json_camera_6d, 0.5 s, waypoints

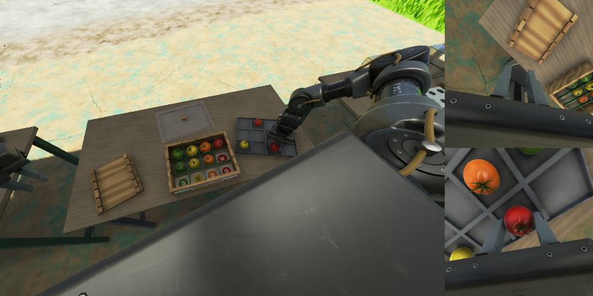R 279 -13 783, 0 51 86, 88 41 -24, 48. L -518 95 409, 0 51 86, 63 -67 39, 26. Base. Head -28 59. Camera 708, 0 -51 -86
{"right": {"position": [0.279, -0.013, 0.783], "rotation": [0.479, -0.756, 0.447, 0.878, 0.412, -0.244], "gripper": 0.048}, "left": {"position": [-0.518, 0.095, 0.409], "rotation": [-0.776, -0.543, 0.320, 0.630, -0.668, 0.395], "gripper": 0.026}, "base": [0.000, 0.000, 0.000], "head": [-0.481, 1.038]}

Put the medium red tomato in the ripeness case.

{"right": {"position": [0.267, -0.049, 0.717], "rotation": [0.479, -0.756, 0.445, 0.878, 0.413, -0.243], "gripper": 0.046}, "left": {"position": [-0.518, 0.095, 0.409], "rotation": [-0.776, -0.543, 0.320, 0.630, -0.668, 0.395], "gripper": 0.026}, "base": [0.000, 0.000, 0.000], "head": [-0.481, 1.038]}
